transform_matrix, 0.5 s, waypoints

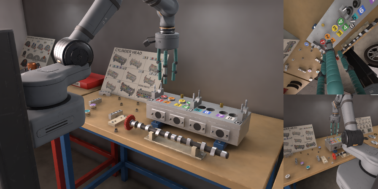R 611 -84 1044, 2 0 -100, -9 -100 0, 55. Base. Camera -318 -641 1359, 75 56 -34, 60 -80 0
matrix: 0.996 -0.087 0.016 0.611 -0.087 -0.996 -0.001 -0.084 0.016 0.000 -1.000 1.044; gripper: 0.055
base: 0.000 0.000 0.000

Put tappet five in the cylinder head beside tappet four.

matrix: 0.979 -0.205 0.007 0.557 -0.205 -0.979 -0.003 0.041 0.007 0.002 -1.000 1.032
